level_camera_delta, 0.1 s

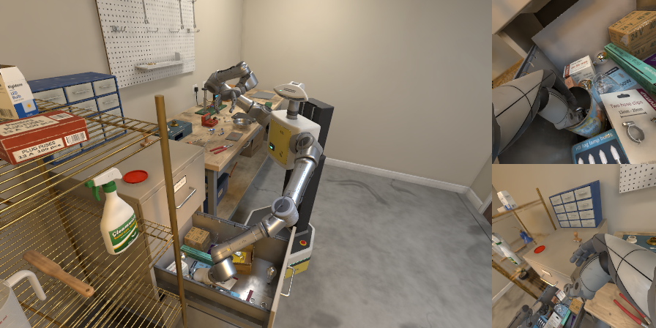R -87 369 1194, -6 64 -77, -100 1 9, 49, tips 13 18 134, 25 83 136, 7 84 135, -11 84 131. L -136 1063 698, -3 100 8, 96 5 -26, 7, tips 16 -34 134, 17 -66 135, 7 -47 80, -11 -44 71. Camera 1578, 3 49 87, 100 -6 0

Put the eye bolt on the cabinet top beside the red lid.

R500500500500500500501t500500500i500500500m500500500r500499500 L498500500500500500501t500500500i500500500m500500500r500500500
